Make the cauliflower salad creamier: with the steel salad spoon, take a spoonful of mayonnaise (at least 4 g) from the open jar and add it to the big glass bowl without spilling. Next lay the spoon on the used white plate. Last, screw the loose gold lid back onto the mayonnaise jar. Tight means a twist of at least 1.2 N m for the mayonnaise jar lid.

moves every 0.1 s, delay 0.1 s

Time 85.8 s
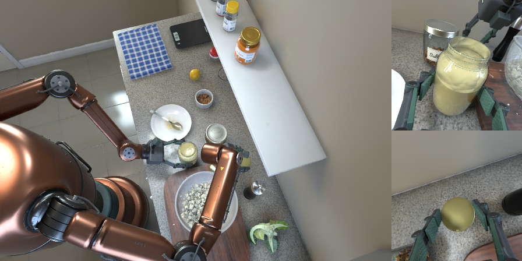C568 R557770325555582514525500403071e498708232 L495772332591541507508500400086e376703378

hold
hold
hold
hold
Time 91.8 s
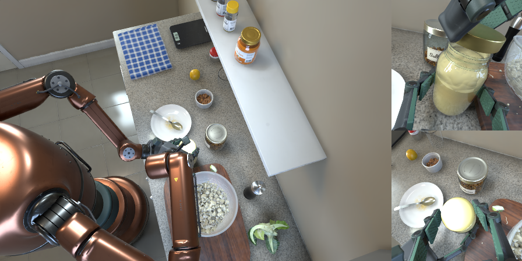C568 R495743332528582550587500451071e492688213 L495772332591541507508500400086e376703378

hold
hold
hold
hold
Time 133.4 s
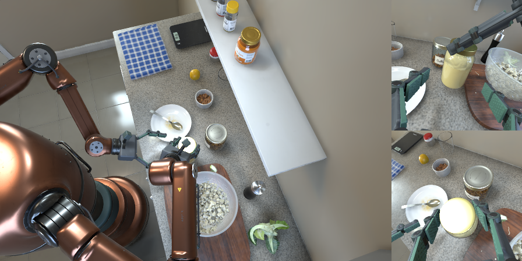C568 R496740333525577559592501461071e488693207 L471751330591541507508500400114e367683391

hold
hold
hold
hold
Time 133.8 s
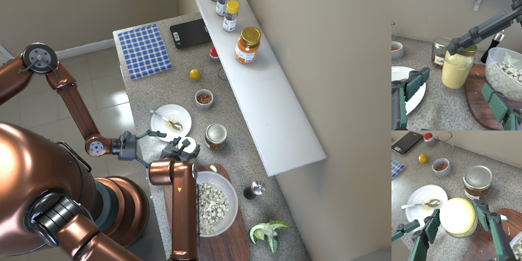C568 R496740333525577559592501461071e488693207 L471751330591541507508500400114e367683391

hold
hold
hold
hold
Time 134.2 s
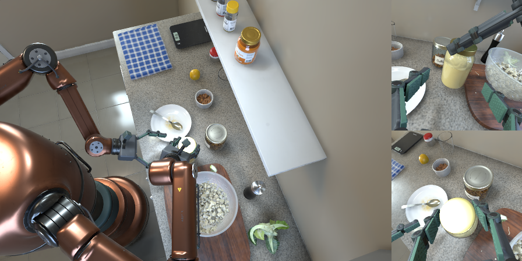C568 R496740333525577559592501461071e488693207 L471751330591541507508500400114e367683391

hold
hold
hold
hold
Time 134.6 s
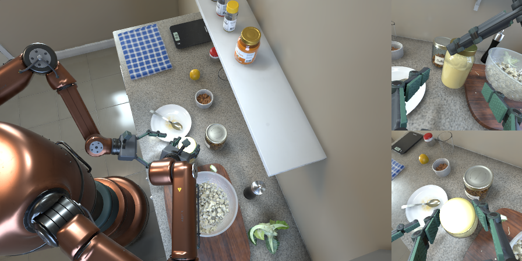C568 R496740333525577559592501461071e488693207 L471751330591541507508500400114e367683391

hold
hold
hold
hold
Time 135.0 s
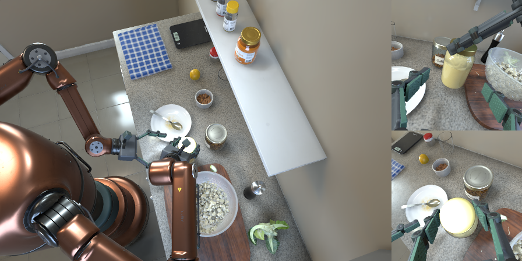C568 R496740333525577559592501461071e488693207 L471751330591541507508500400114e367683391

hold
hold
hold
hold
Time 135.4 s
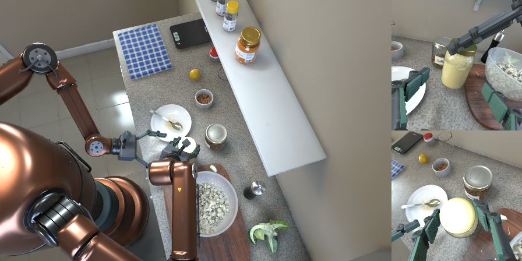C568 R496740333525577559592501461071e488693207 L471751330591541507508500400114e367683391

hold
hold
hold
hold
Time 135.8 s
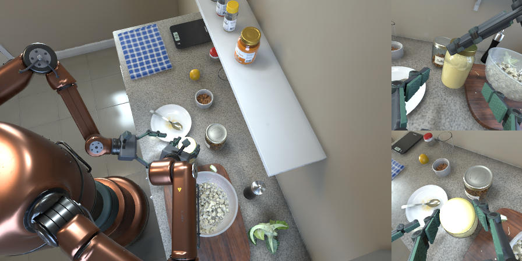C568 R496740333525577559592501461071e488693207 L471751330591541507508500400114e367683391

hold
hold
hold
hold
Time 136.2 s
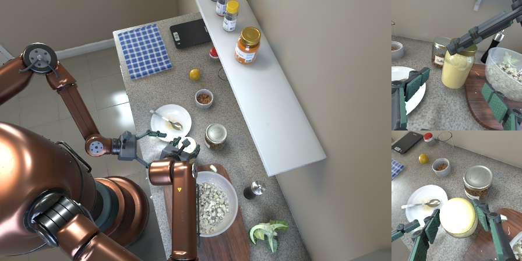C568 R496740333525577559592501461071e488693207 L471751330591541507508500400114e367683391

hold
hold
hold
hold
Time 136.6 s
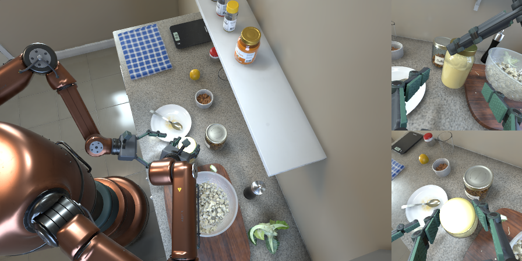C568 R496740333525577559592501461071e488693207 L471751330591541507508500400114e367683391

hold
hold
hold
hold
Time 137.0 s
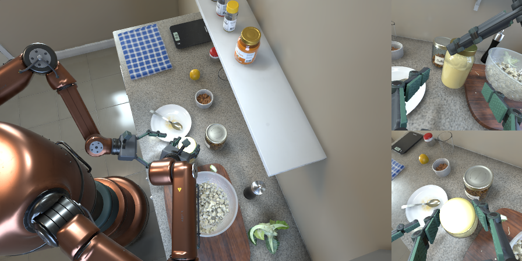C568 R496740333525577559592501461071e488693207 L471751330591541507508500400114e367683391

hold
hold
hold
hold
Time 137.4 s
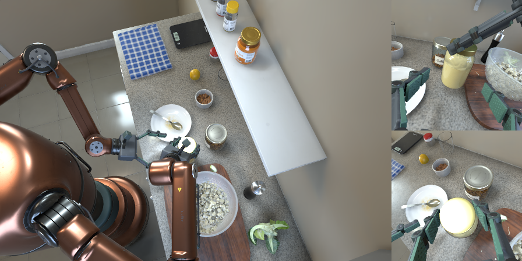C568 R496740333525577559592501461071e488693207 L471751330591541507508500400114e367683391

hold
hold
hold
hold
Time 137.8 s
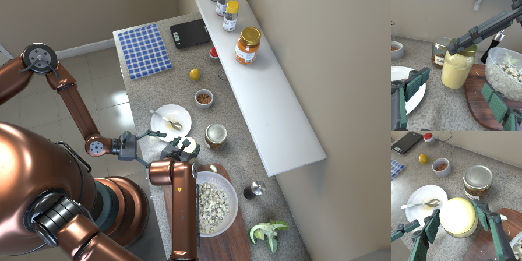C568 R496740333525577559592501461071e488693207 L471751330591541507508500400114e367683391

hold
hold
hold
hold
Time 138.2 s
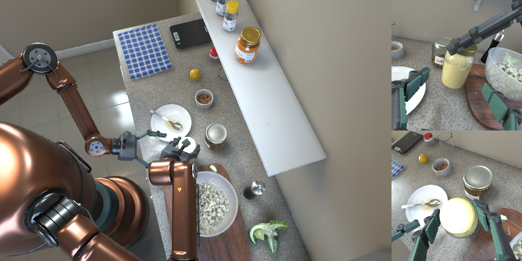C568 R496740333525577559592501461071e488693207 L471751330591541507508500400114e367683391

hold
hold
hold
hold
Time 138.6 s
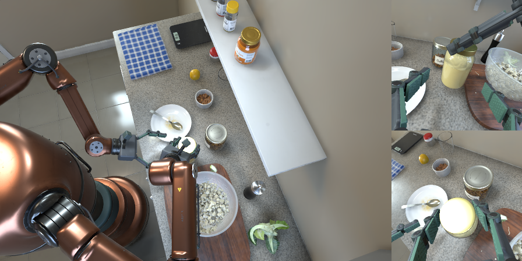C568 R496740333525577559592501461071e488693207 L471751330591541507508500400114e367683391

hold
hold
hold
hold
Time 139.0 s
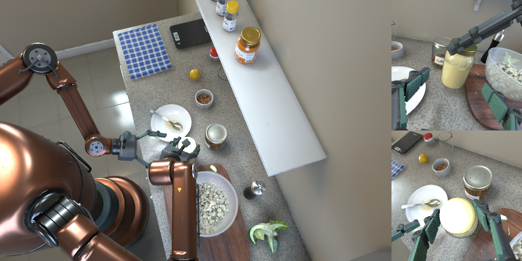C568 R496740333525577559592501461071e488693207 L471751330591541507508500400114e367683391

hold
hold
hold
hold
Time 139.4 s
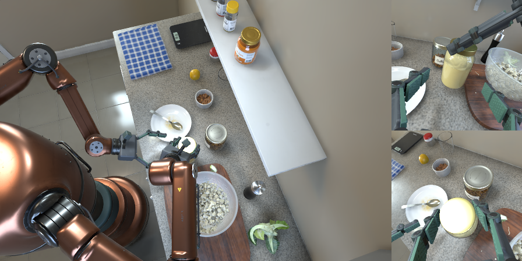C568 R496740333525577559592501461071e488693207 L471751330591541507508500400114e367683391

hold
hold
hold
hold
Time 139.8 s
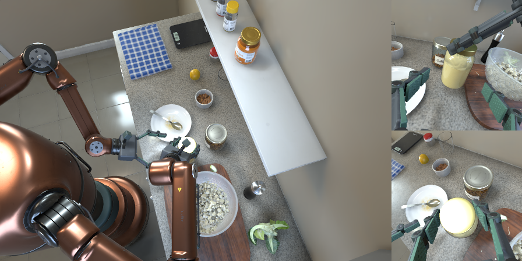C568 R496740333525577559592501461071e488693207 L471751330591541507508500400114e367683391

hold
hold
hold
hold
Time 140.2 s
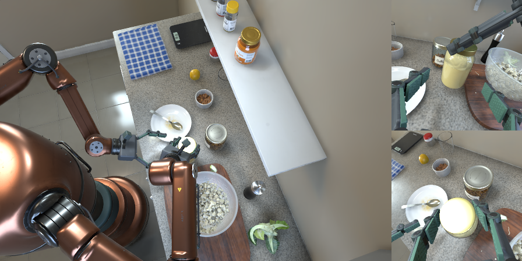C568 R496740333525577559592501461071e488693207 L471751330591541507508500400114e367683391

hold
hold
hold
hold
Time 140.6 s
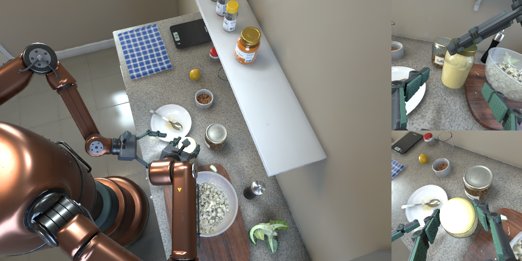C568 R496740333525577559592501461071e488693207 L471751330591541507508500400114e367683391

hold
hold
hold
hold
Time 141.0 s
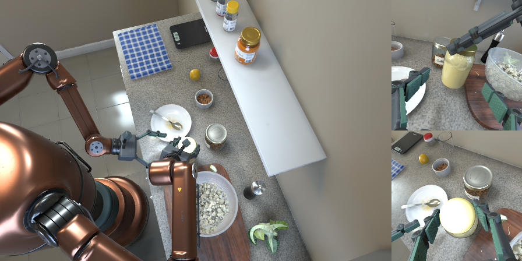C568 R496740333525577559592501461071e488693207 L471751330591541507508500400114e367683391

hold
hold
hold
hold
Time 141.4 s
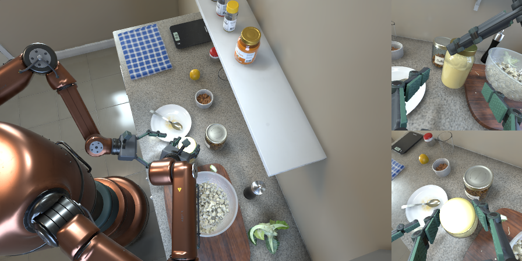C568 R496740333525577559592501461071e488693207 L471751330591541507508500400114e367683391

hold
hold
hold
hold
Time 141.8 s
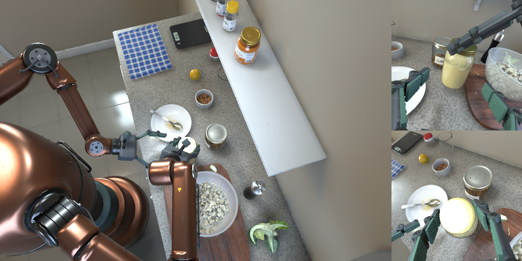C568 R496740333525577559592501461071e488693207 L471751330591541507508500400114e367683391

hold
hold
hold
hold
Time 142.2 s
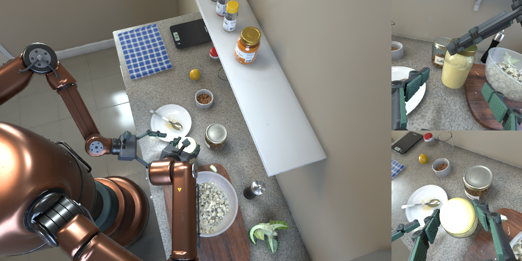C568 R496740333525577559592501461071e488693207 L471751330591541507508500400114e367683391

hold
hold
hold
hold
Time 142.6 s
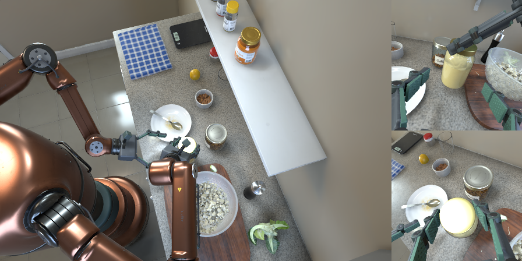C568 R496740333525577559592501461071e488693207 L471751330591541507508500400114e367683391

hold
hold
hold
hold
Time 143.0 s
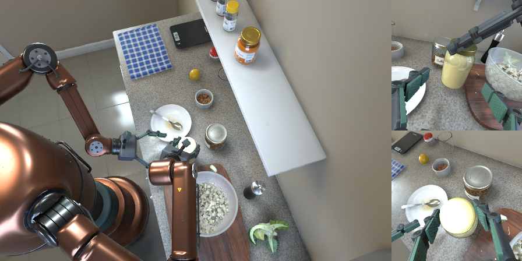C568 R496740333525577559592501461071e488693207 L471751330591541507508500400114e367683391

R502493498500503499500
R507487497500505499500
R514476494500510499500
R521467492500514500500e503487502
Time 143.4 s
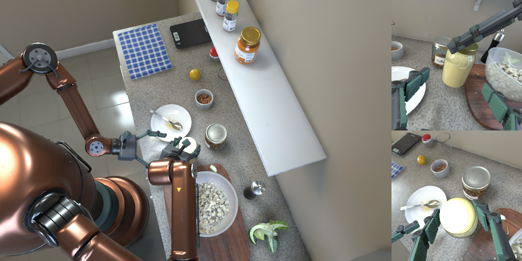C568 R497738332528577558590500457071e489692207 L471751330591541507508500400114e367683391

R528457490500518500500e504481507
R532451488500521500500e506478510
R534447487500522499500e506476511
R535445486500523499500
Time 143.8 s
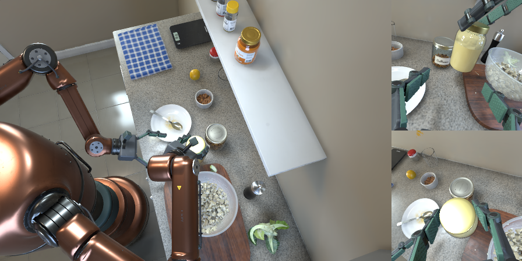C568 R508724328539577550579501438071e490685210 L471750330591541507508500400114e367683391

R535446486500523499500 L498500500
R535446486500524499500
R534449482500522499500
R532453477500520499500
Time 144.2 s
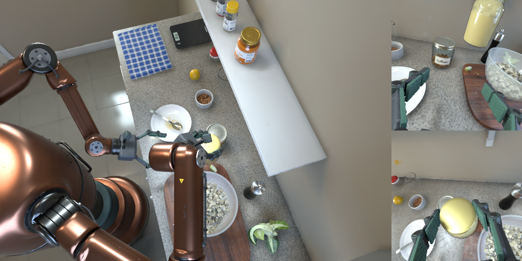C568 R519707324550577539561500421071e492677214 L471750330591541507508500400114e367683391

R530461466500517499500
R528470457500515499500
R526480448500513499500e495526483
R526488443500513499500e492530479
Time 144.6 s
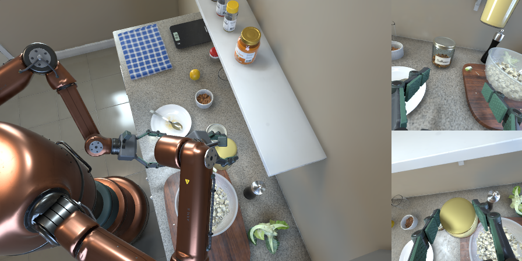C568 R530693313558577527542500409071e492676215 L471751330591541507508500400114e367683391

R526496440500514499500
R527500439499516500500
R529503440499518500500e486514478 Le500500500
R530504440499519500500e483501474 Le500501500
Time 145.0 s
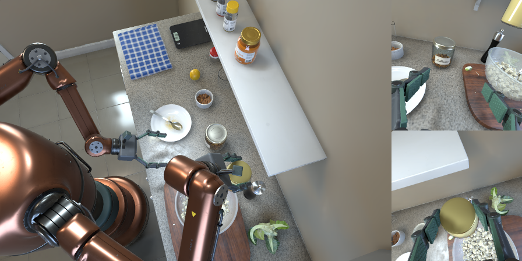C568 R540691292562577518527501404071e489687208 L471751330591541507508500400114e367683391

R530505441499519499500e481496474
R529505444499517499500e484501479
R530511454499514500500e490506487
R531518468499509500500e493507491
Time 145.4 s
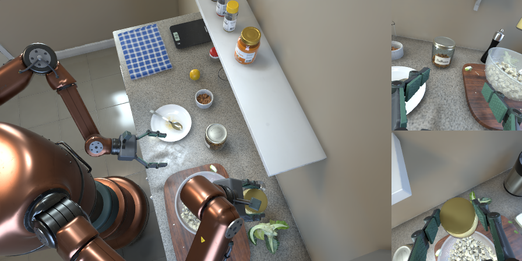C568 R551694271564577503505501400071e483688199 L471751330591541507508500400114e367683391

R533529486
R533537501500498499500 L499500500
R534544514500494499500
R534547521500491499500
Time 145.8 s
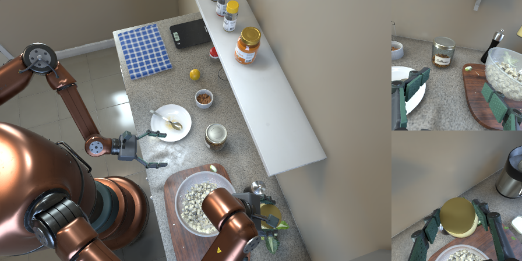C568 R563703263564577498497500400071e481690197 L471750330591541507508500400114e367683391

R535549523500491499500
R534549524500490499500
R534549524500490500500
R532548523500490500500
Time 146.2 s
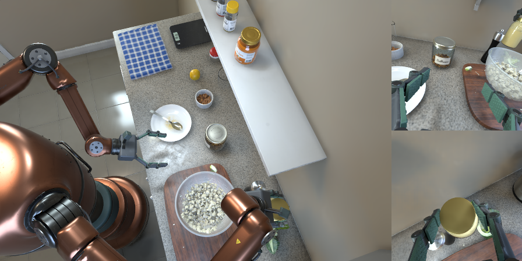C568 R578724272564577505509500400071e485694202 L471751330591541507508500400114e367683391

R529546521501492499500
R523543517501493499500
R515538512501495499500
R508532507
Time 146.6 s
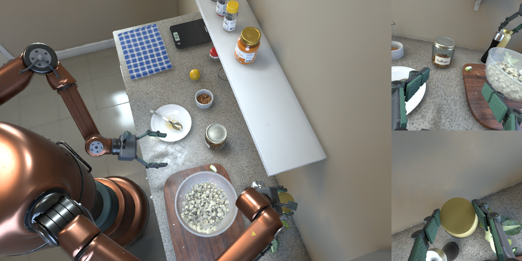C568 R588739278563577511517500401071e488697206 L471751330591541507508500400114e367683391

R502525504500498499500
R499518502
R498510501
R498505501
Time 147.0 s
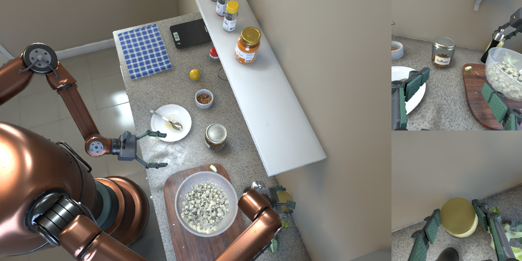C568 R590751280563577513520500402071e488703208 L471751330591541507508500400114e367683391

hold
hold
hold
R499499500
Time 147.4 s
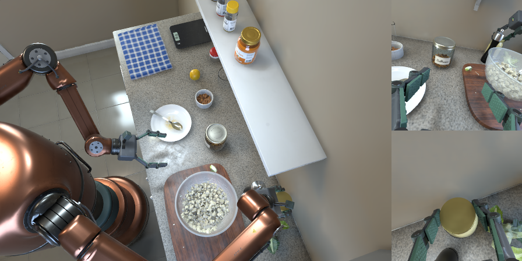C568 R590752280563576513520500402071e488703208 L471751330591541507508500400114e367683391

hold
hold
hold
hold
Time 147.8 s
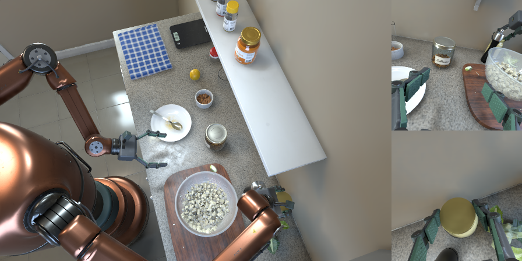C568 R590752280563576513520500402071e488703208 L471751330591541507508500400114e367683391

hold
hold
hold
hold
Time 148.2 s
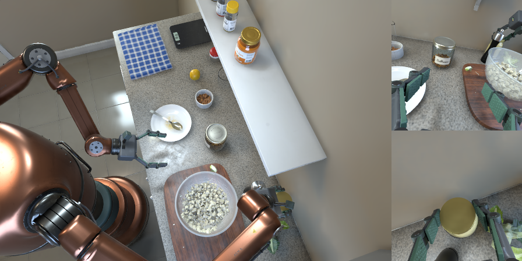C568 R590752280563576513520500402071e488703208 L471751330591541507508500400114e367683391

hold
hold
hold
hold
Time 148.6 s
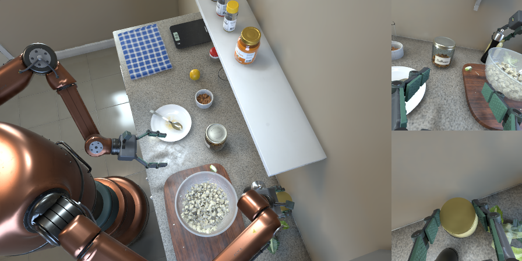C568 R590752280563576513520500402071e488703208 L471751330591541507508500400114e367683391

hold
hold
hold
hold
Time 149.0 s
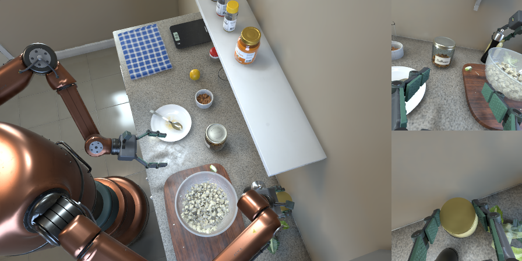C568 R590752280563576513520500402071e488703208 L471751330591541507508500400114e367683391

hold
hold
hold
R499500500500500500515
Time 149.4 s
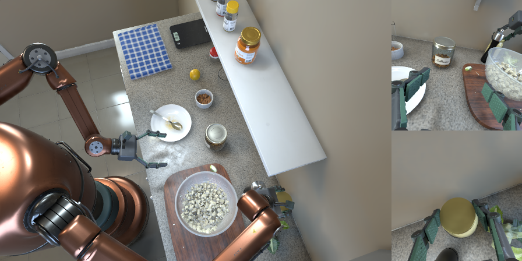C568 R590752280563576513520500402071e488703208 L471751330591541507508500400114e367683391

hold
hold
hold
R500500500
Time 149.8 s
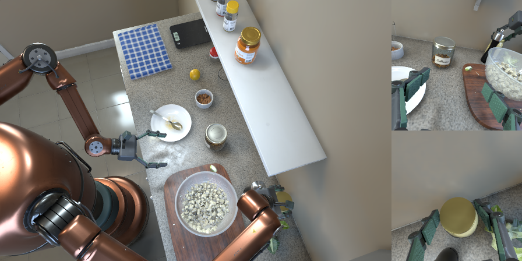C568 R590752280563577513520500402083e488703208 L471750330591541507508500400114e367683391

hold
hold
R498497500
R496493500
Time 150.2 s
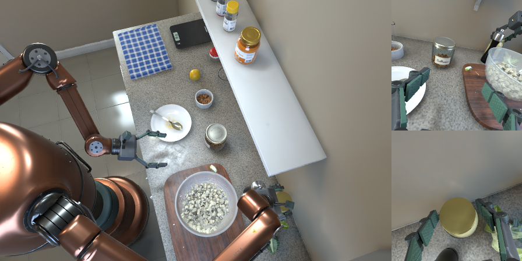C568 R590752280563577513520500402086e488703208 L471751330591541507508500400114e367683391

R492487499
R489480498
R484472497
R480465496
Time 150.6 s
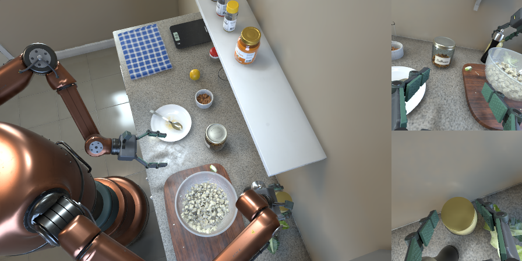C568 R588748279563576513520500402086e487701207 L471751330591541507508500400114e367683391

R476459495
R474456495
R475458495
R477463496
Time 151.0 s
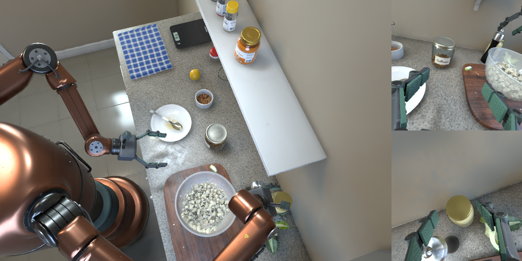C568 R579733278563576513520500402086e484696201 L471750330591541507508500400114e367683391

R482472496
R487480497
R493488498
hold
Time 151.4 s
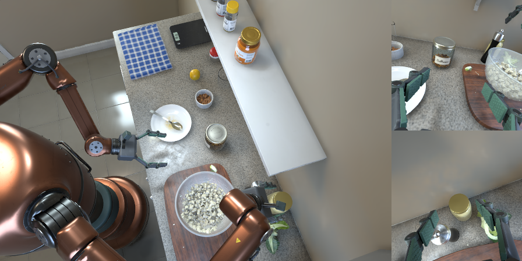C568 R573724276563576513520500402086e483695199 L471750330591541507508500400114e367683391

hold
hold
hold
hold
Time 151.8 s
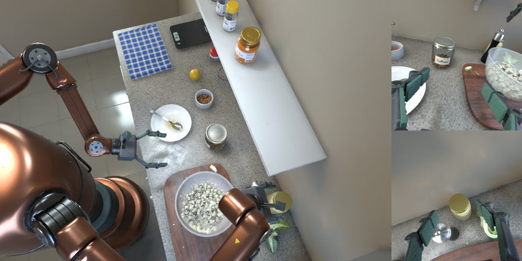C568 R573722276563576513520500402086e483694199 L471751330591541507508500400114e367683391

hold
hold
hold
hold
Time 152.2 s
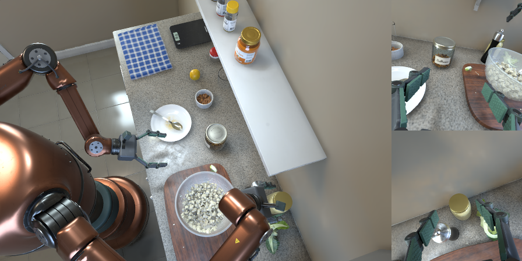C568 R573722276563577513520500402086e483694199 L471750330591541507508500400114e367683391

hold
hold
hold
hold
